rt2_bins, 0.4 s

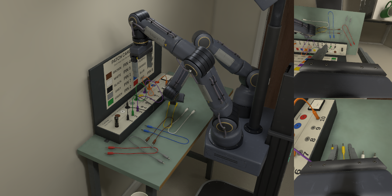R 451 -120 51, 19 -74 -65, -97 -25 0, 32. L 434 283 433, -7 -1 -100, 1 100 -1, 100. Base. Camera -248 1397 1110, 43 -73 -53, -86 -51 0

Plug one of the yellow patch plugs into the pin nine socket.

0 128 128 126 127 128 129 200 128 128 128 128 128 128 23 128 128 128
